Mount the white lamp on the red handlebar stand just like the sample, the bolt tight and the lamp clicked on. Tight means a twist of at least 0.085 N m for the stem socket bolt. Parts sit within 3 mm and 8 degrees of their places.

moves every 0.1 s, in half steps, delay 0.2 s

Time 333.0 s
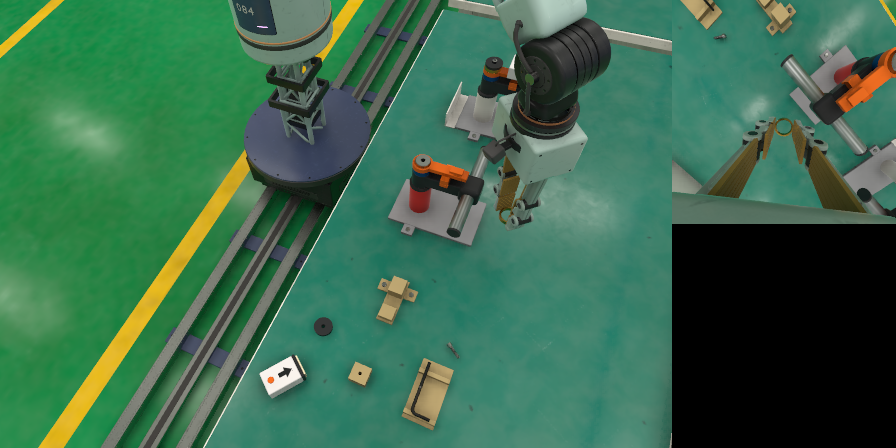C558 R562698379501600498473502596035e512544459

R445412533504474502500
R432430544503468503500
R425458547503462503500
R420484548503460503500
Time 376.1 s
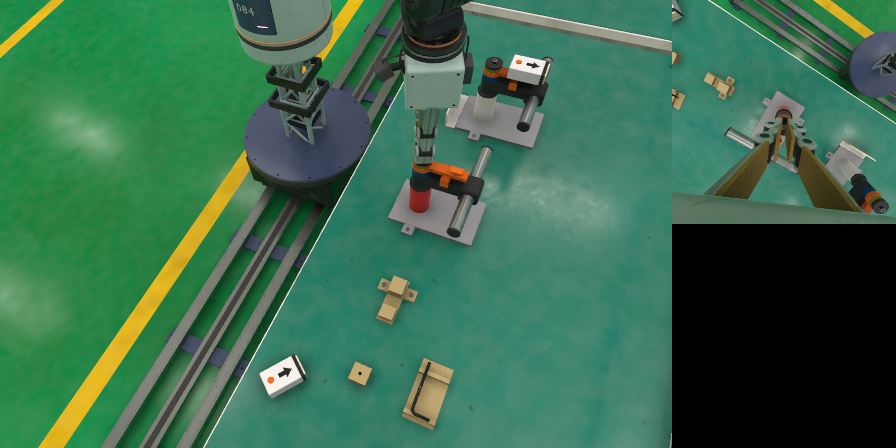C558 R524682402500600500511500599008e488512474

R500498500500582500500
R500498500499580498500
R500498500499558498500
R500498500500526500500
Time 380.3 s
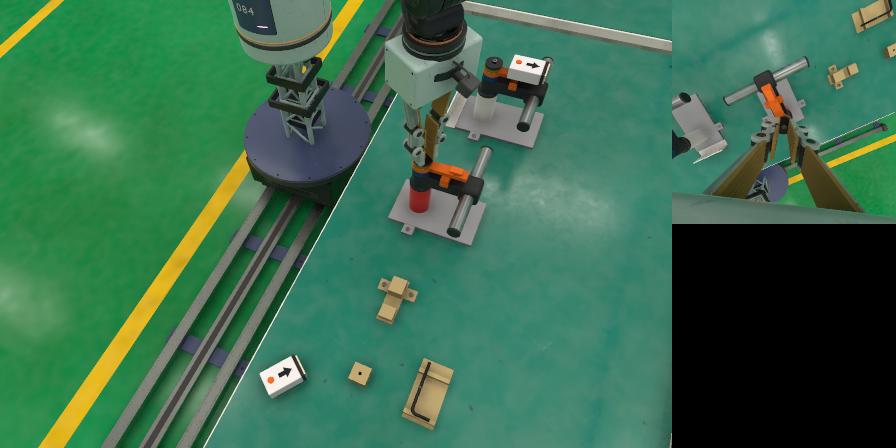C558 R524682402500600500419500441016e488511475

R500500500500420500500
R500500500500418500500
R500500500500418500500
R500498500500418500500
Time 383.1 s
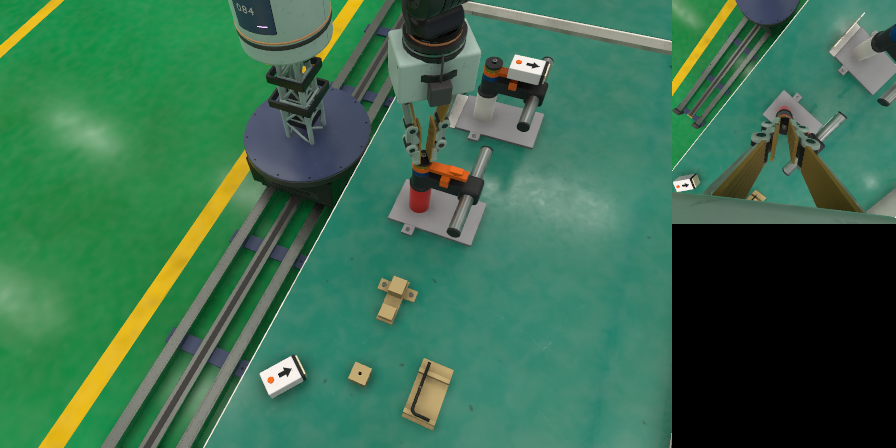C558 R524682402500600500599500515016e488512474

hold
R500500500500504500500
R500500500500530500500
R500500500500562500500
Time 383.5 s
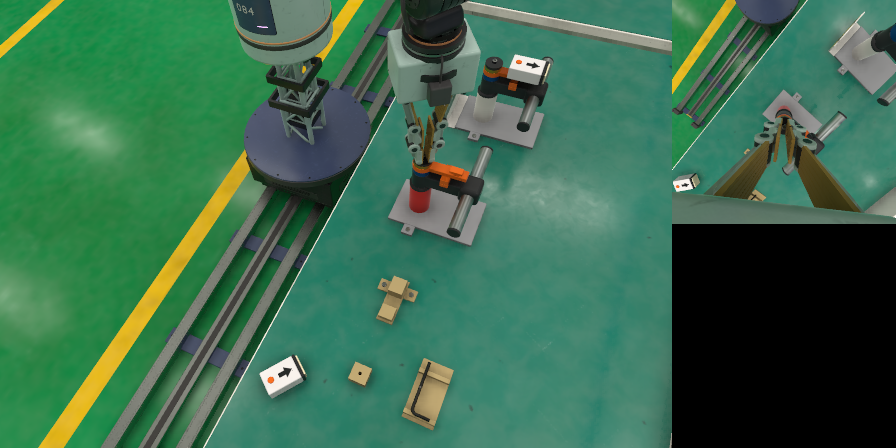C558 R524682402500600500599500515008e488511474

R500500500500578500500
R500500500500580500500
R500500500500580500500
R500500500500582500500
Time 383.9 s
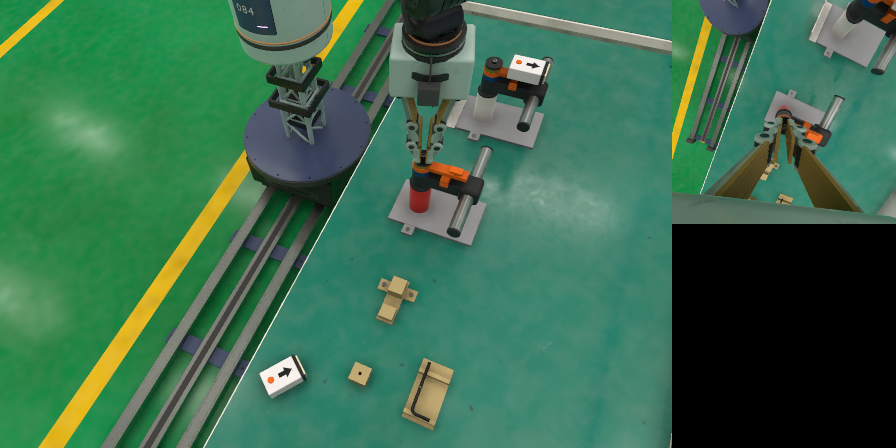C558 R524682402500600500597500477008e488511474

R498500501500582500500
R498500501500582500500
R498500501500582500500
R500500500500580500500
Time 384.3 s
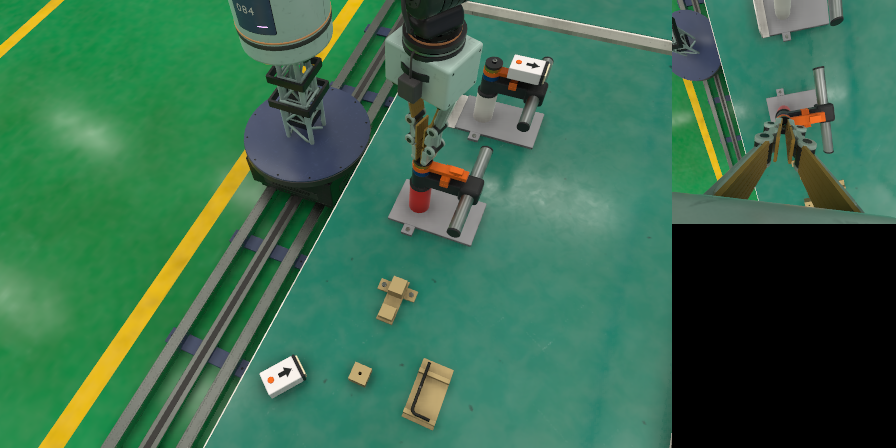C558 R524682402500600500567500426008e488511474

R498500501502580499500
R498500501502582499500
R498500501500582500500
R498500501501582502500
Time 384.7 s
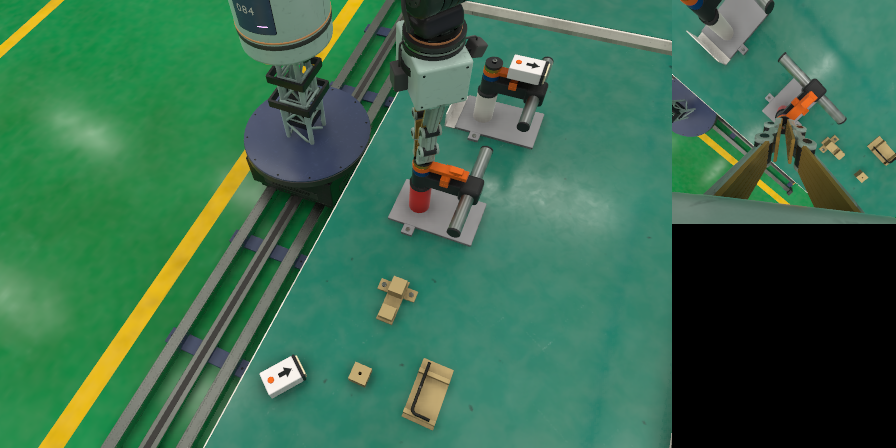C558 R524682402500600500513500401008e488511474

R498500501501582502500
R498500501502582499500
R498500501500582500500
R498500501500582500500
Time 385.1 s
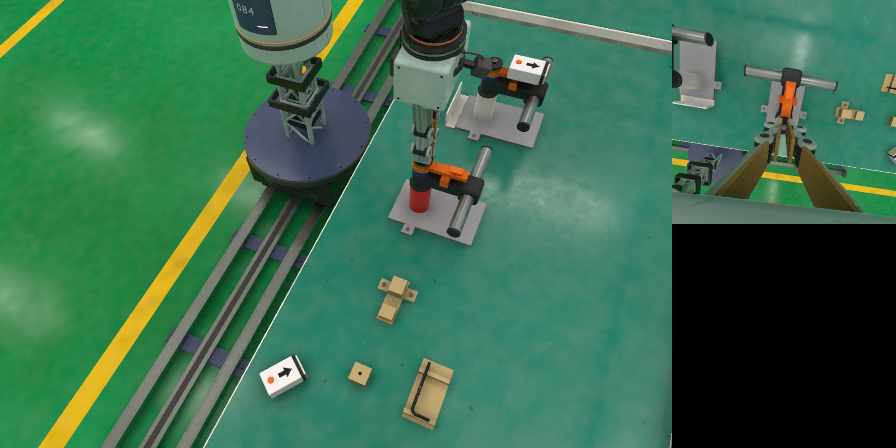C558 R524682402500600500453500412008e488511474

R498500501501580502500
R498500501502580499500
R498500501502582499500
R498500501500582500500
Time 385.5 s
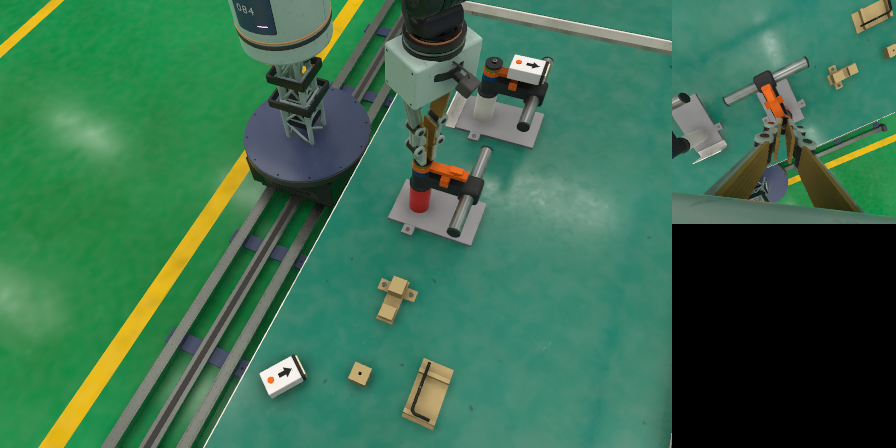C558 R524682402500600499411500454008e488511475

R498500501501582502500
R498500501500582500500
R498500501502580499500
R498500501502580499500
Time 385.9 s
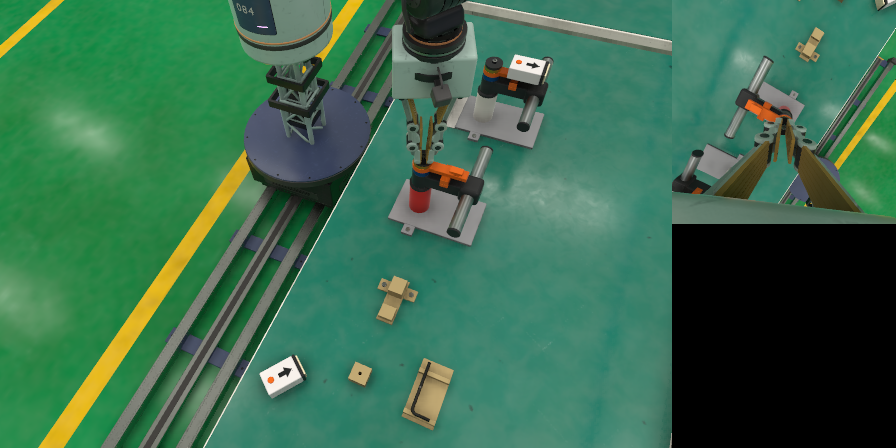C558 R524682402500600499401500514008e488511474

R500500500501582502500
R498500501498582501500
R498502501500582500500
R498502501500582497500
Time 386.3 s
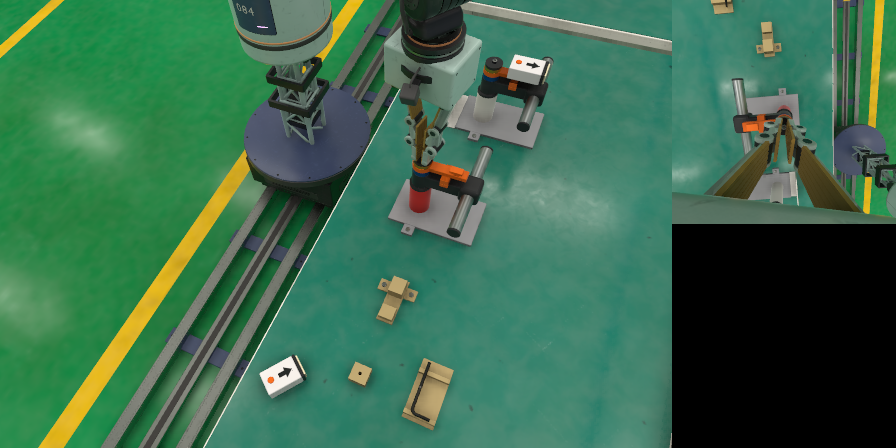C558 R524682402500600500426500568008e488512474

R500502500502582499500
R500502500501582502500
R500502500501582502500
R500502500500582500500
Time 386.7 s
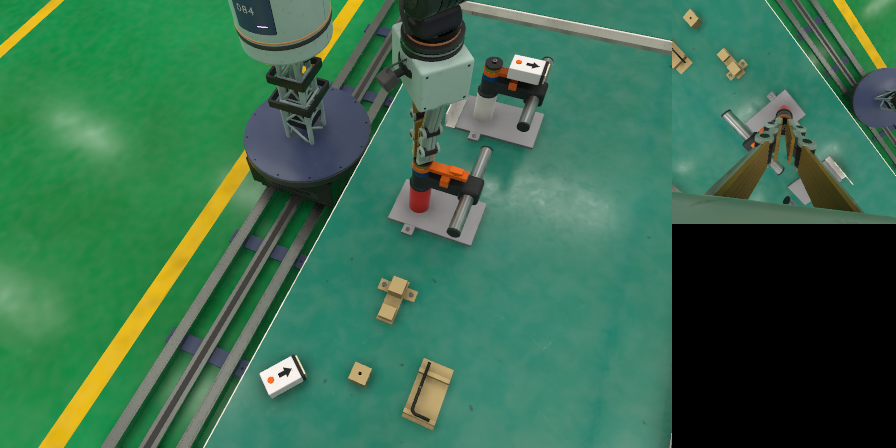C558 R524682402501600500478500598008e488511474

R500502500499582498500
R500502500499582498500
R500502500500580500500
R500502500500574500500
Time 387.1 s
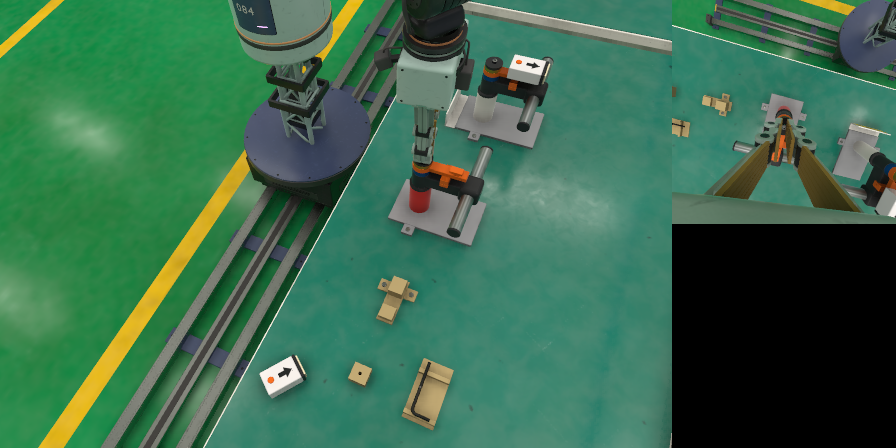C558 R524682402500600500538500592008e488511474

R500502500500544500500
hold
R500502500500502500500
hold
